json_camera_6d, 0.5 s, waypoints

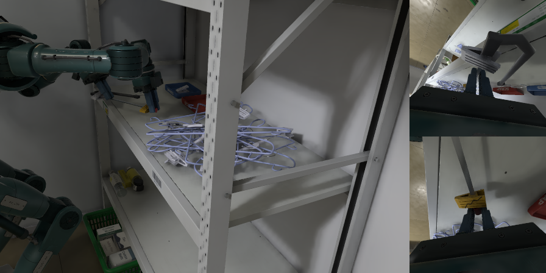R -180 -101 1277, 19 93 32, 48 -37 80, 17. L -366 -155 1365, 50 86 8, 48 -35 80, 7. Base. Camera 507, 5 -91 -42
{"right": {"position": [-0.180, -0.101, 1.277], "rotation": [-0.859, -0.002, 0.513, 0.478, -0.366, 0.799], "gripper": 0.017}, "left": {"position": [-0.366, -0.155, 1.365], "rotation": [-0.719, 0.367, 0.590, 0.481, -0.350, 0.804], "gripper": 0.007}, "base": [0.000, 0.000, 0.000]}

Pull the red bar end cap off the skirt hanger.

{"right": {"position": [-0.166, -0.097, 1.270], "rotation": [-0.859, -0.002, 0.513, 0.477, -0.367, 0.798], "gripper": 0.000}, "left": {"position": [-0.366, -0.155, 1.365], "rotation": [-0.718, 0.368, 0.591, 0.481, -0.352, 0.803], "gripper": 0.000}, "base": [0.000, 0.000, 0.000]}
